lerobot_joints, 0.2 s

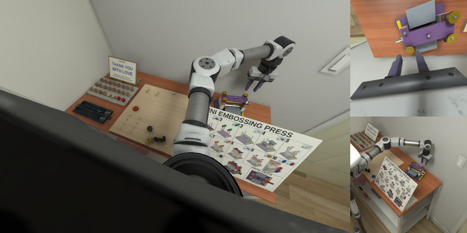R joints -16 97 92 65 83 91 121, 859 -180 176, 1 0 -100, -18 98 0, 35. Torso joints 682. Base. Head 22 56. Camera 236 27 641, 52 21 -83, 37 -93 0
{"j1.pos": -16.2, "j2.pos": 97.1, "j3.pos": 91.7, "j4.pos": 64.9, "j5.pos": 83.4, "j6.pos": 91.2, "j7.pos": 120.9, "grip.pos": 32, "t1.pos": 681.6, "forward.pos": 0.0, "left.pos": 0.0, "turn_left.pos": 0.0, "pan.pos": 22.0, "tilt.pos": 56.0}

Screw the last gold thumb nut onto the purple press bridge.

{"j1.pos": -16.1, "j2.pos": 97.1, "j3.pos": 91.8, "j4.pos": 64.9, "j5.pos": 83.4, "j6.pos": 91.2, "j7.pos": 120.9, "grip.pos": 32, "t1.pos": 681.6, "forward.pos": -2.3, "left.pos": -21.1, "turn_left.pos": 0.9, "pan.pos": 21.9, "tilt.pos": 56.0}
